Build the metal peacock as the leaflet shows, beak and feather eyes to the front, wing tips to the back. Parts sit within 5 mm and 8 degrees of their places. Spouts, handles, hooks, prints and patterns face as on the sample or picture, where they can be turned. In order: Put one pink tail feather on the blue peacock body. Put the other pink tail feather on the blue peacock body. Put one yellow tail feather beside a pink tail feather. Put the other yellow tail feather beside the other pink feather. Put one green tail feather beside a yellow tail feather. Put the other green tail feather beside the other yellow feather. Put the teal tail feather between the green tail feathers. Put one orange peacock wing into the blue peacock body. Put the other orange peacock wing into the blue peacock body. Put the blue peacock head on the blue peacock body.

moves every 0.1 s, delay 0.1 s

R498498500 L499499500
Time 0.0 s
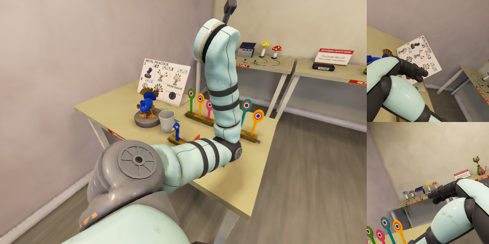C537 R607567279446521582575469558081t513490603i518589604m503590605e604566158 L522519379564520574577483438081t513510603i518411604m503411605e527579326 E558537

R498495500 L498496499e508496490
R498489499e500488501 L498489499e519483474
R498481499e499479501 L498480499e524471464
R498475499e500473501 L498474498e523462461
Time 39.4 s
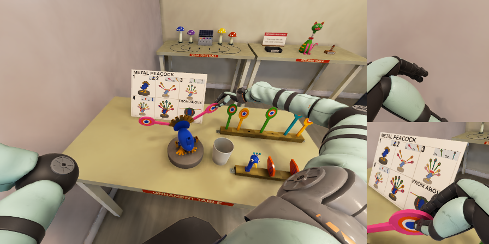C543 R538602397429569486481501598002t513531604i518544606m504546605e603557315 L349518270431520569567483572081t513510603i518411604m503411605e430564284 E472543

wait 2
R499498499t503509497i499492497
Rt501503499i500497499m500499500
Rt500499500i500501500m500501500
Rt500499500i500501500m500502500
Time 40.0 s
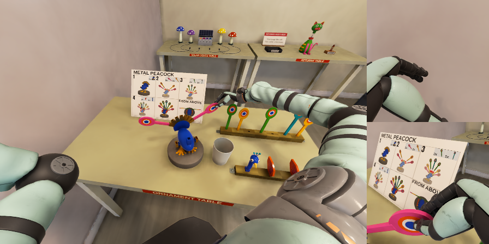C543 R538602397429569486481501598003t513530604i519545606m504546605e603557315 L349518270431520569567483572081t513510603i518411604m503411605e430564284 E472543

Rt500498500i500502500m500502500
Rt500498500i500502500m500503500
Rt500495500i500507499m500506500
Ri499508499m500505500
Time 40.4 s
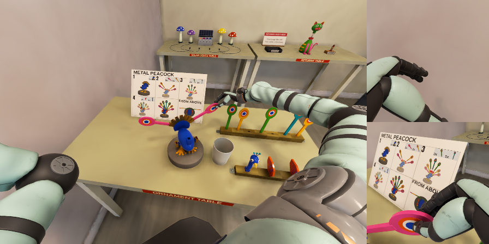C543 R538602397429569486481501598008t513528604i518547606m504549605e603557315 L349517270431520569567483572081t513510603i518411604m503411605e430564284 E472543

Rt500498500
hold
R501497498t500499500i500502500m499502500
R507494500
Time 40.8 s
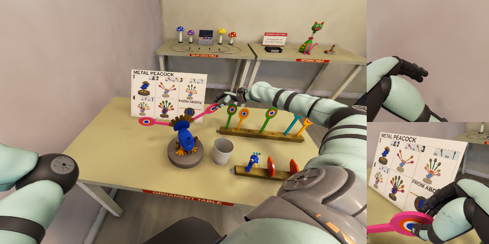C543 R538602397429569486481501598017t513525604i518554605m504554605e603557315 L349517270431520569567483572081t513510603i518411604m503411605e430564284 E472543

R514490503500501499500t500498500i500502500m500502500
R522486505500502498500i500501500e503498496
R530483505500503496500m500501500
R534485502501505492500
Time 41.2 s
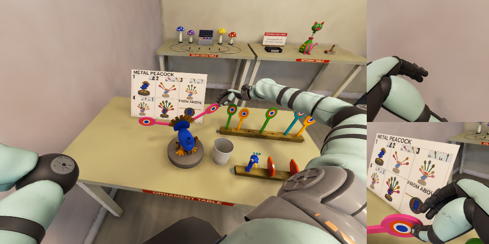C543 R544599399429570487483502598020t513523604i518556605m504556605e604556314 L349518270431520569567483572081t513510603i518411604m503411605e430564284 E472543

R535489500501508488500
R535495499501510486500
R535502499501510485500
R534508500500509485500
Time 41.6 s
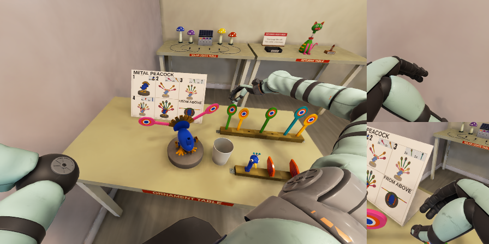C543 R562596401442582496496502600021t513523604i518556605m503556605e607544309 L349518270431520569567483572081t513510603i518411604m503411605e430564284 E472543

R533513500500509486500
R530519500501509486500
R525523500501509487500
R515525499501506492500
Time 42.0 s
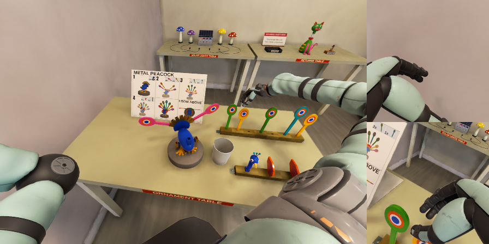C543 R576603402461592503510501599021t513523604i518556605m503556605e607541308 L349518270431520569567483572081t513510603i518411604m503411605e430565284 E472543

R506525498500503496500
R502521498500501498500
R500516499
R499508499
